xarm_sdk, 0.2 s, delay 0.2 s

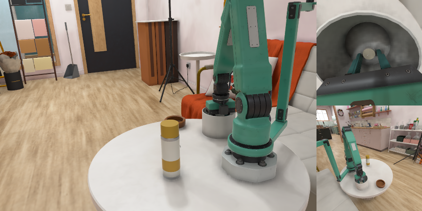R 192 -176 476, 0 0 -100, -67 -74 0, 44. Camera -251 732 931, 61 -72 -33, -77 -64 -5
arm.set_servo_cartesian([191.5, -176.5, 476.3, 180.0, 0.0, -42.4])
arm.set_gripper_position(337)

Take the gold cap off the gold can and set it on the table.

arm.set_servo_cartesian([192.0, -176.6, 485.8, 180.0, -0.1, -42.4])
